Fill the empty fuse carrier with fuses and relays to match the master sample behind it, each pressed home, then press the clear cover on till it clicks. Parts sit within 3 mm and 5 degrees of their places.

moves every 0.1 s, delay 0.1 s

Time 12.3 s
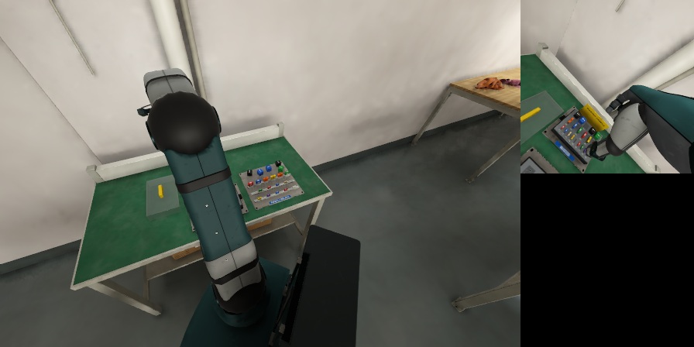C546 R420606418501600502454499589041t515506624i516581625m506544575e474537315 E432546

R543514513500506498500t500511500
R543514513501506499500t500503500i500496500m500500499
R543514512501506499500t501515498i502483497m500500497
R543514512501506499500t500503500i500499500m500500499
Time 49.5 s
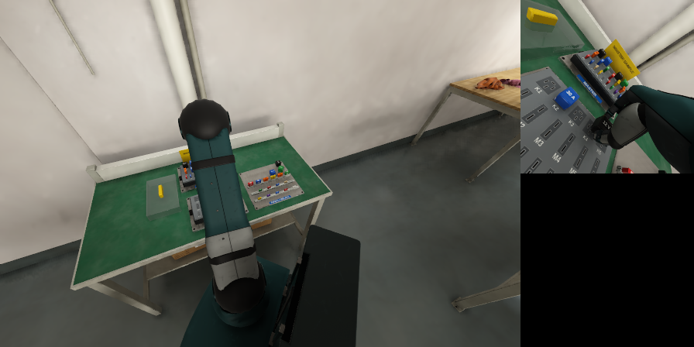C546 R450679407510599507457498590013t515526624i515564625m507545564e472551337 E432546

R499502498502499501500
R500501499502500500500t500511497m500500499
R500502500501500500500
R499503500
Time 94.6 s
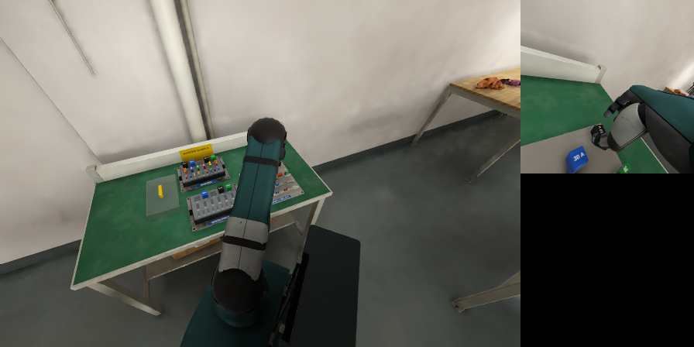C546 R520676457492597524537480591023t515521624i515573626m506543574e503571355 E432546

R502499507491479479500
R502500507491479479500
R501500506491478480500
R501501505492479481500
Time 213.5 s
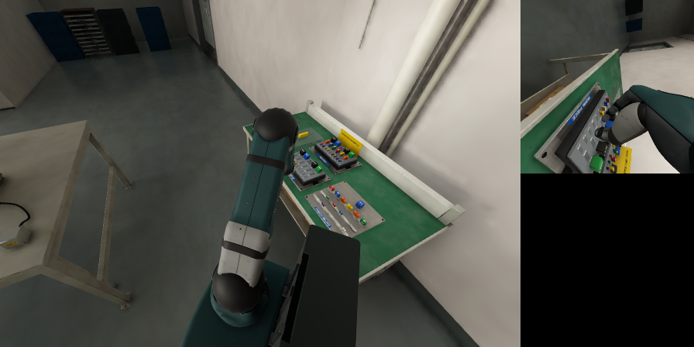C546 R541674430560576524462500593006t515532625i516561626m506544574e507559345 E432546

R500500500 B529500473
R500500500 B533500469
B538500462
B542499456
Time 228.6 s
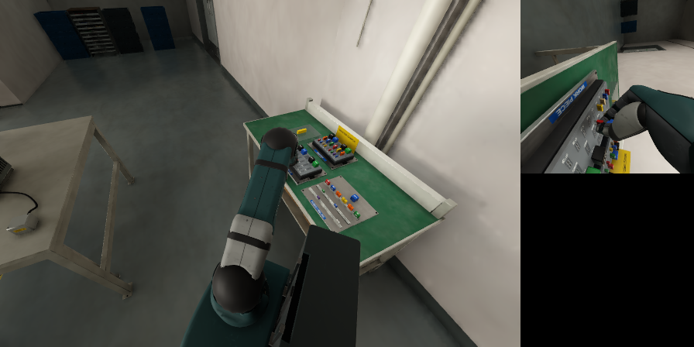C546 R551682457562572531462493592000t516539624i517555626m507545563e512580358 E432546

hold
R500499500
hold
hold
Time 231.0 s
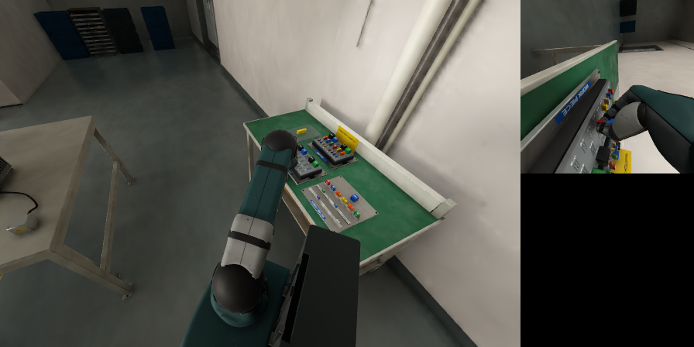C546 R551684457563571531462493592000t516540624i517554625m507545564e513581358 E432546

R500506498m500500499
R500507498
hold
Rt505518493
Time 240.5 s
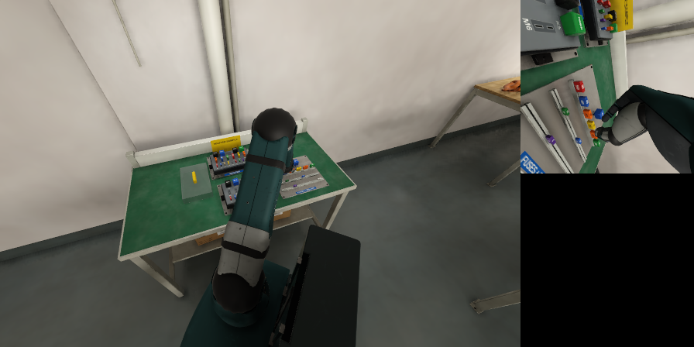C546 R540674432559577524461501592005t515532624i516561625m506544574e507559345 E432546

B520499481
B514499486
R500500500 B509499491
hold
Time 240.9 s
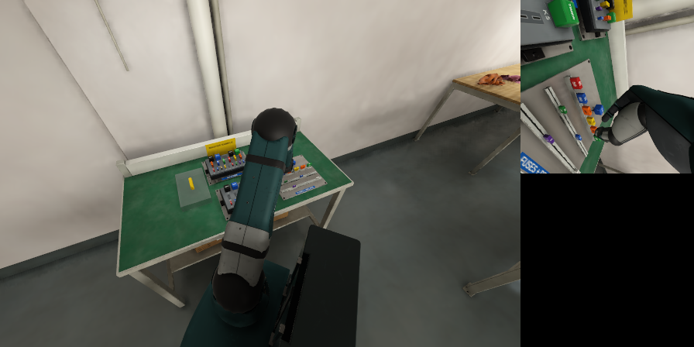C546 R540674432559577524461501592005t515532624i516561625m506544574e507559345 E432546

hold
hold
hold
hold
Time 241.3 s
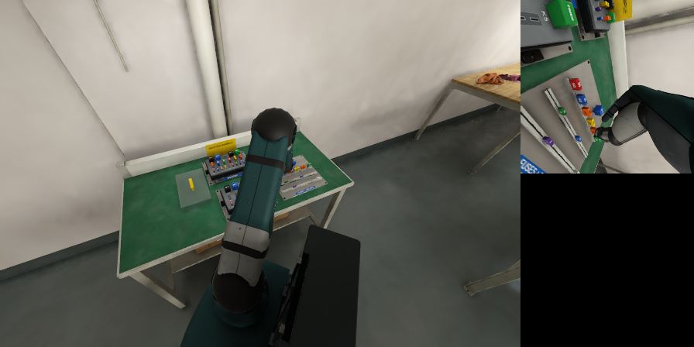C546 R539674432559577524461501592005t515532624i516561625m506544574e507559345 E432546

hold
hold
hold
hold
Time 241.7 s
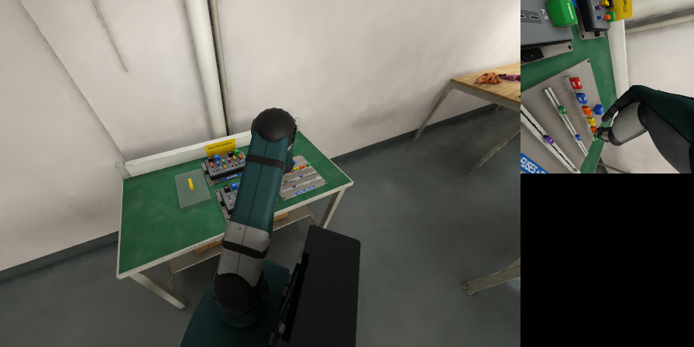C546 R539674432559577524461501592005t515532624i516561625m506544574e507559345 E432546

R496512497
R492525495500499500500
R490531494
R489531493501499500500
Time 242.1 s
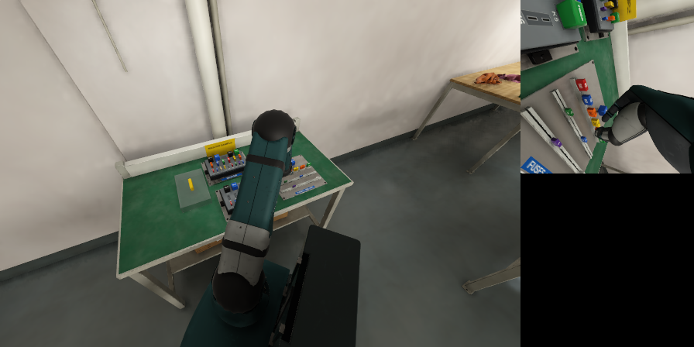C546 R537681431558577525460501592005t515532624i516561625m506544574e507564349 E432546

R491525495501499500500
R493517497
R496508498
R499502499
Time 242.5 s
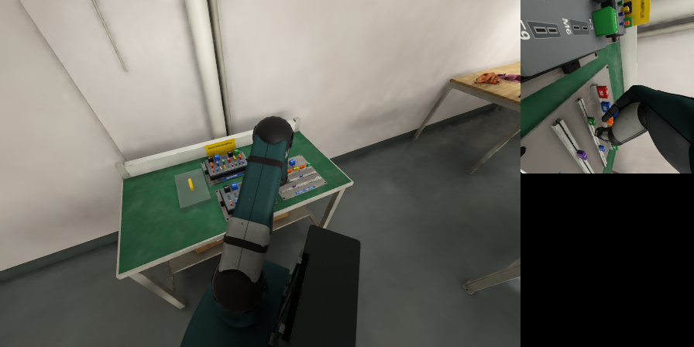C546 R534691429558577526459500591005t515532624i516561625m506544574e507569353 E432546

R500500500
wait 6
R499500500
hold
R499500500500500500500
hold
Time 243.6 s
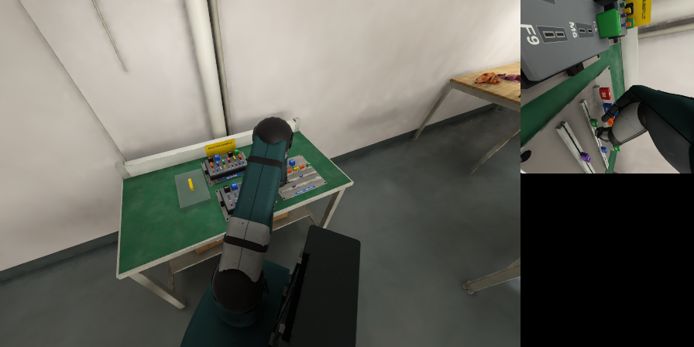C546 R533691429558577526459500591005t515532624i516561625m506544574e507569353 E432546

hold
R500503500
R500507500500499499500
R500508500
R500507500
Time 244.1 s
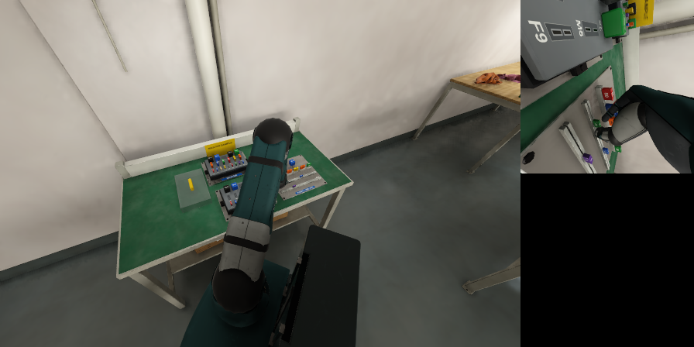C546 R533693429558577527458500591005t515532624i516561625m506544574e507570354 E432546

hold
hold
Rt500505500i500496500
hold
Rt500505500
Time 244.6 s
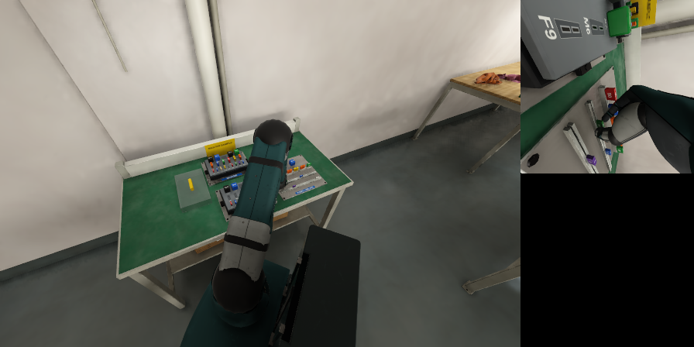C546 R533694429558577527458500591003t515534625i516560625m506544574e508571354 E432546

Rt500505500i501496500
Rt500505500i501496500
Rt500505500
Rt500502499i500498499
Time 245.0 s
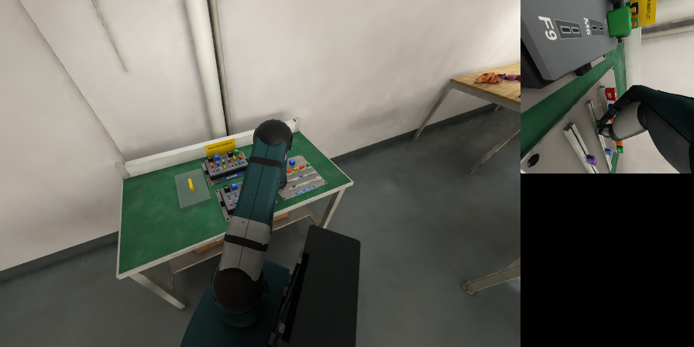C546 R533694429558577527458500591000t515539625i516557626m506544574e508571354 E432546

Rt501506498i501495498m500500498
Rt501508497i501492497m500500497
Rt501508497
Rt501508497i501492497m500500497
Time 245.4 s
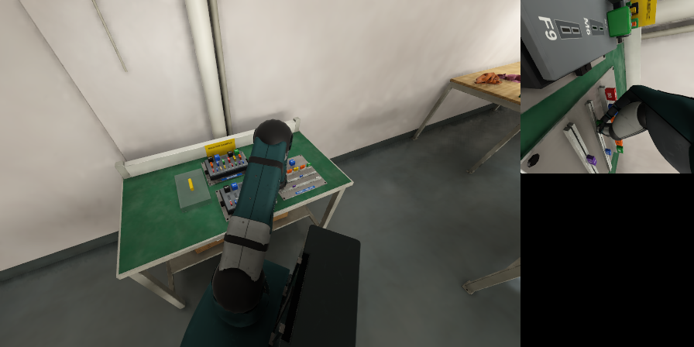C546 R533694429558577527458500591000t515540624i517556625m506544572e508571354 E432546

Rm500500497
Rm500500497
R500499500m500500497
R500493500
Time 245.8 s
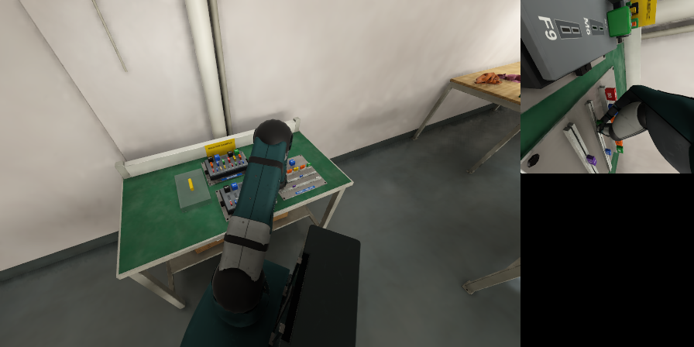C546 R533694429558577527458500591000t515540624i516555625m506544569e507571354 E432546

R500485500m500500497
R500476501
R501469504m500500497
R505465513
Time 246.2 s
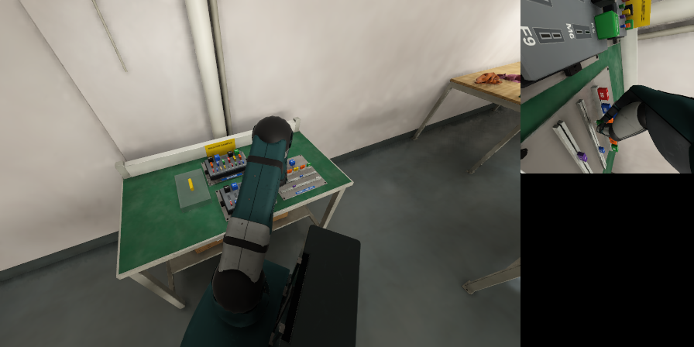C546 R533686429558577527458500591000t515540624i516555625m506544566e506564350 E432546

R510466523500501500500m500500497
R515477535
R518490545500501500500
R519497548500501500500
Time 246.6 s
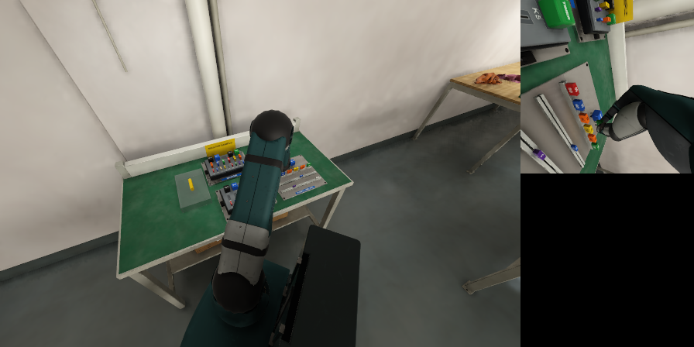C546 R539674442558577526459500591000t515540624i516555625m506544563e507565350 E432546

R519499547
R516500541501501500500
R512500534
R506500520
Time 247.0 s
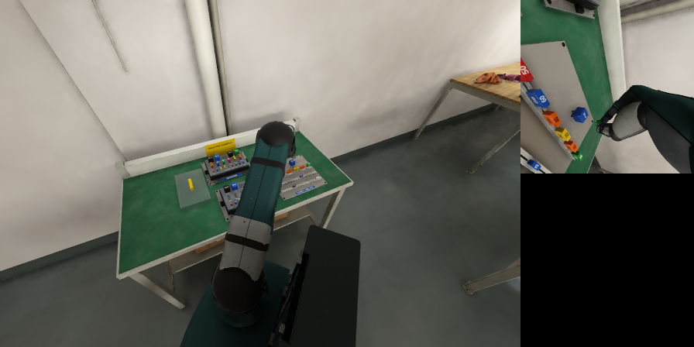C546 R547674460558577525461500592000t515540624i516555625m506544563e510577357 E432546

hold
hold
R499500500
B499500500
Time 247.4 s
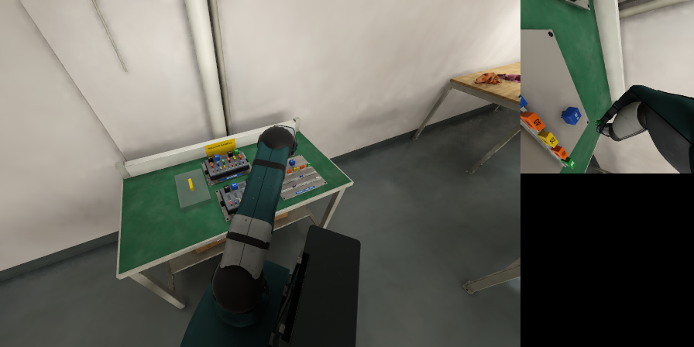C546 R548674464559577525461500592000t515540624i516555625m506544563e510578358 E432546

B497500503
B493500507
B487500511
B481500514
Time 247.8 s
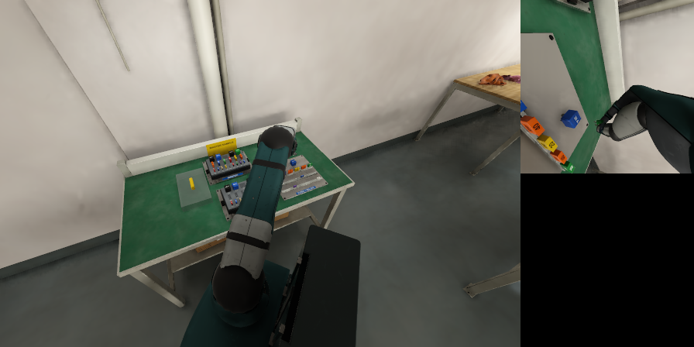C546 R548674464559577525461500592000t515540624i516555625m506544563e511578357 E432546

B477500517
B472500520
B467500524
R500500500 B462500529
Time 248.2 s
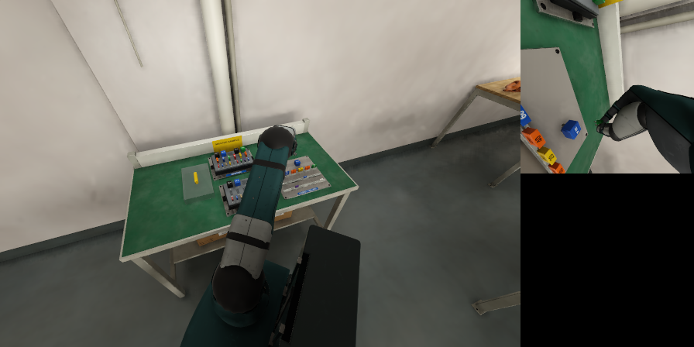C546 R548674464559577525461500592000t515540624i516555625m506544563e511578357 E432546

B458500535
B454500541
B450499547
R500500500 B446499552
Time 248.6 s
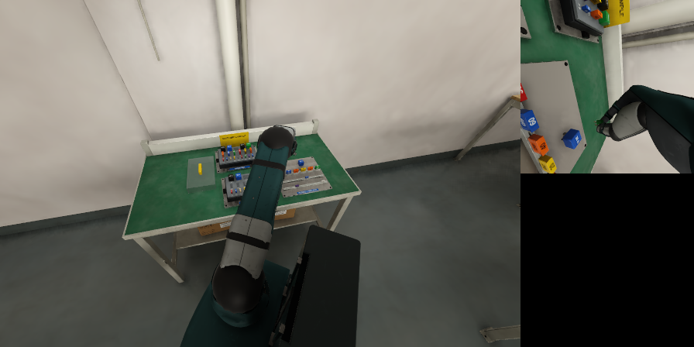C546 R547674464559577525461500592000t515540624i516555625m506544563e511578357 E432546

R499500500 B442499556
B439498561
B437498566
B435497568
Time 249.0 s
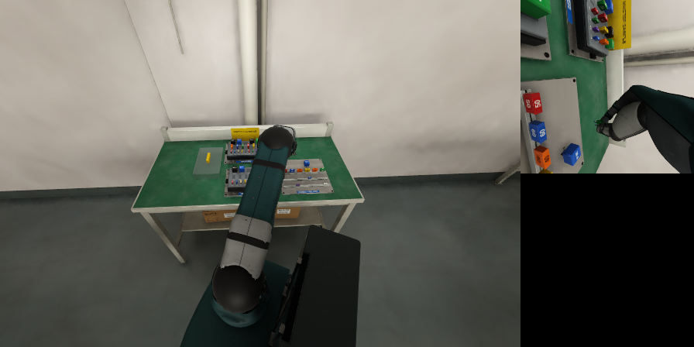C546 R547674464559577526460500592000t515540624i516555625m506544563e511578357 E432546

B433497572
B431496574
B429496575
B428496575
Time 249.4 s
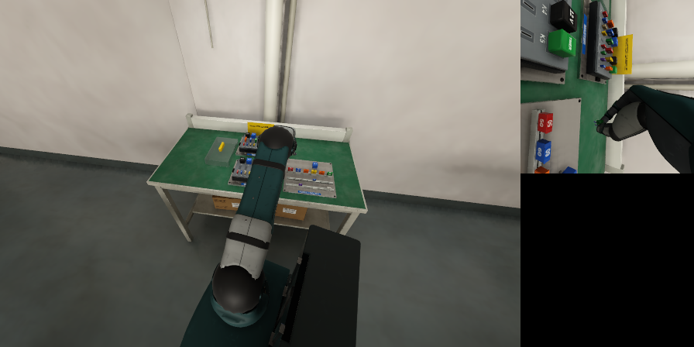C546 R547674464559577526460500592000t515540624i516555625m506544563e512578356 E432546

R500500500 B427495576
B427495577
B427495575
B428495574
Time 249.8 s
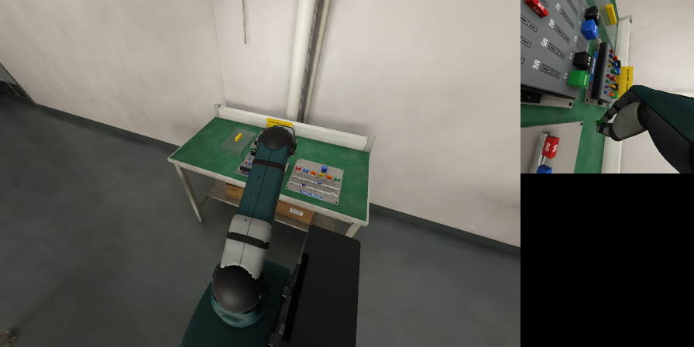C546 R547674464559577526460500592000t515540624i516555625m506544563e511578357 E432546

B429495574
B431495571
B432495570
B434495567
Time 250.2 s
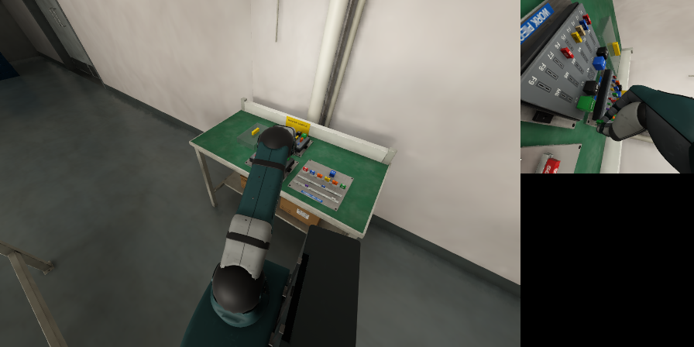C546 R547674464559577526460500592000t515540624i516555625m506544563e511578357 E432546

B437496564
B440496560
B443496558
B446497554
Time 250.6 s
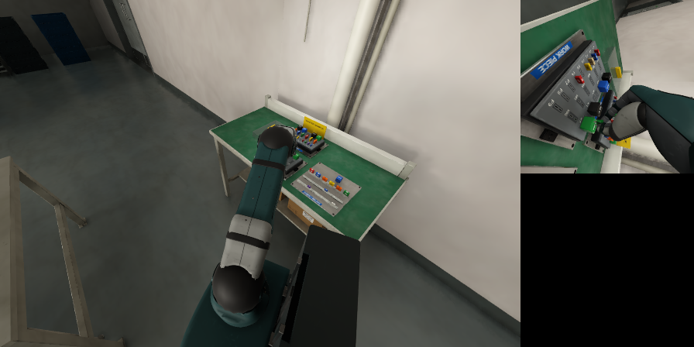C546 R547674464559577526460500592000t515540624i516555625m506544563e511578357 E432546

B450497550
R501500501 B454497547
B458497542
B463498536
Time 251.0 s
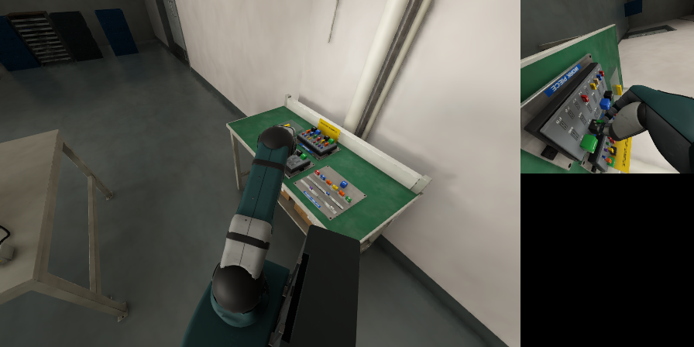C546 R547674464559577526460500592000t515540624i516555625m506544563e511578357 E432546

B468498530
B473499525
R499500500 B478499519
R501500499 B483499515
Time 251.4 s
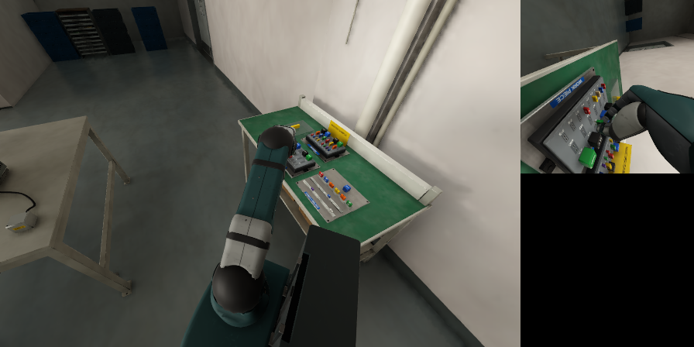C546 R547674464559577526460500592000t515540624i516555625m506544563e510578357 E432546

B488499511
R500500500 B493499506
hold
hold
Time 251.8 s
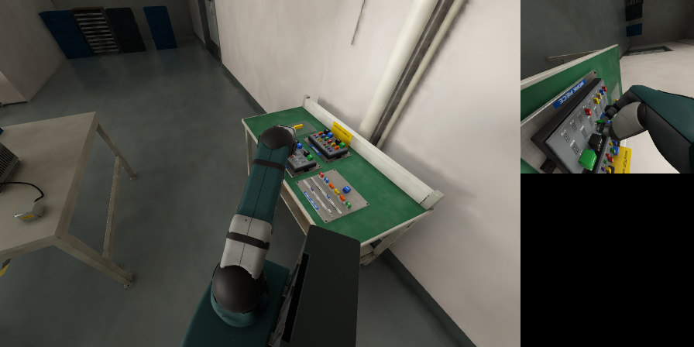C546 R547674464559577525461500592000t515540624i516555625m506544563e510578358 E432546

hold
hold
hold
Rt502508498m500501500
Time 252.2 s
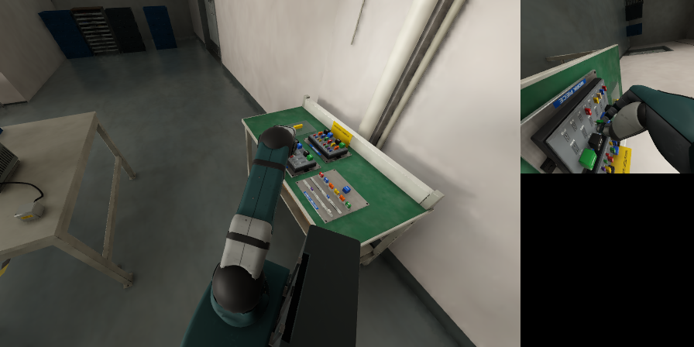C546 R548674464559577525461500592000t515540624i516555625m506544563e510578358 E432546

hold
hold
hold
R500510502503501500500
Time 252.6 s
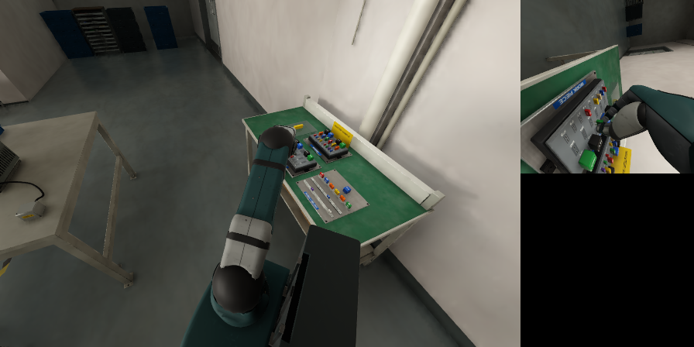C546 R548674464559577525461500592000t516540625i516555625m506545563e510578358 E432546

R501520503506502501500
R501521504506502501500
R501515503505501500500
R500508501
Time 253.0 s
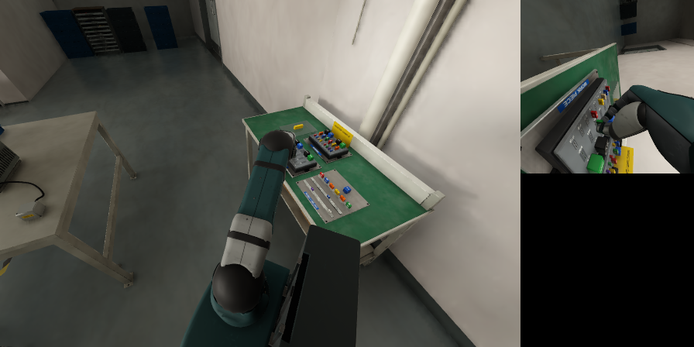C546 R548681465559576529463493593000t516540625i516556625m506545563e511584360 E432546

R499503500501500500500
hold
hold
hold
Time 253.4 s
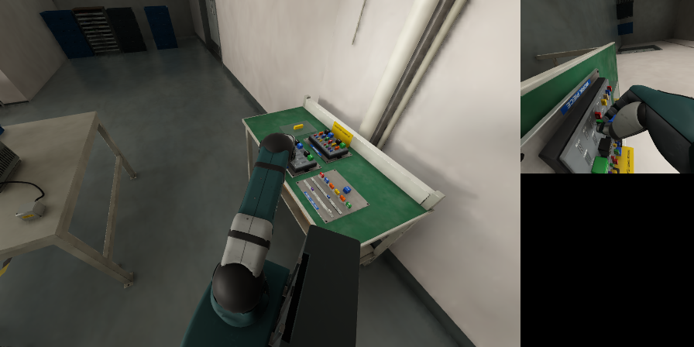C546 R548682466559575531463491592000t516540625i516556625m506545563e511585360 E432546

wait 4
R501501499500499499500
R501502499499499498500
R501502500
R501501500500499499500
R500501500
